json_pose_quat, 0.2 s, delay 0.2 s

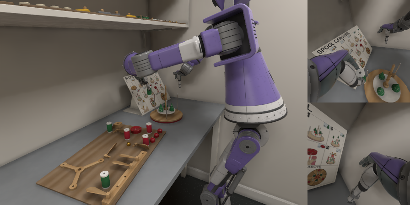R 490 -400 172, 27 -32 -91, 59 -69 42, 96, tips 15 -12 123, 21 106 124, 4 106 125, -13 107 122. L 524 -28 208, -29 -26 -92, -66 75 0, 14, tips 15 -25 124, 15 -63 126, 7 -45 63, -10 -43 56. Base. Camera -135 899 501, 53 -78 -33, -84 -54 -4
{"right": {"position": [0.490, -0.400, 0.172], "rotation": [0.203, 0.917, 0.336, 0.072], "gripper": 0.096, "thumb": [0.015, -0.012, 0.123], "index": [0.021, 0.106, 0.124], "middle": [0.004, 0.106, 0.125], "ring": [-0.013, 0.107, 0.122]}, "left": {"position": [0.524, -0.028, 0.208], "rotation": [0.186, 0.349, -0.916, 0.069], "gripper": 0.014, "thumb": [0.015, -0.025, 0.124], "index": [0.015, -0.063, 0.126], "middle": [0.007, -0.045, 0.063], "ring": [-0.010, -0.043, 0.056]}, "base": [0.000, 0.000, 0.000]}

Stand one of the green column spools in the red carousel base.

{"left": {"position": [0.520, -0.083, 0.204], "rotation": [0.186, 0.344, -0.917, 0.072], "gripper": 0.000, "thumb": [0.016, -0.041, 0.121], "index": [0.017, -0.047, 0.121]}}
